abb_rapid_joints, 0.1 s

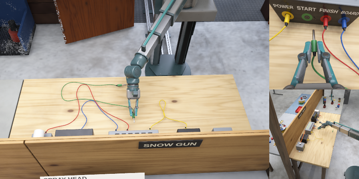R joints 31 80 139 137 33 -43 125, 838 -376 83, 73 -1 -68, 8 -99 10, 13. Torso joints 671. Base. Camera 1583 -430 1328, -59 4 -81, 5 100 2
MoveAbsJ [31.0,80.4,138.5,137.3,33.1,-42.7,124.9], vmax, fine, tool0;
g_MoveTo 12.6;
Set_torso [670.8];
Set_base [0.0,0.0,0.0];

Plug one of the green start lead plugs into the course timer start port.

MoveAbsJ [29.4,80.3,138.5,137.2,28.1,-39.0,132.4], vmax, fine, tool0;
g_MoveTo 0.0;
